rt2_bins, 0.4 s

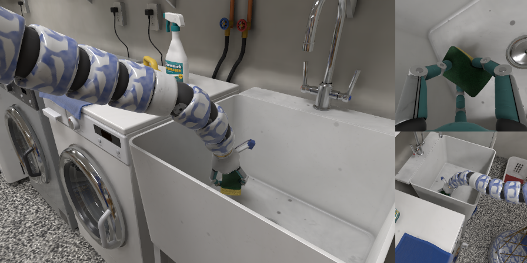R 511 -715 97, 36 -25 -90, -91 14 -40, 49, tips 0 -29 146, 31 15 147, -31 16 147. Camera -226 -580 643, 89 -3 -45, -4 -100 0

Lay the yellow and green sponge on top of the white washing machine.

0 130 124 182 114 110 123 194 128 128 128 128 128 128 128 128 128
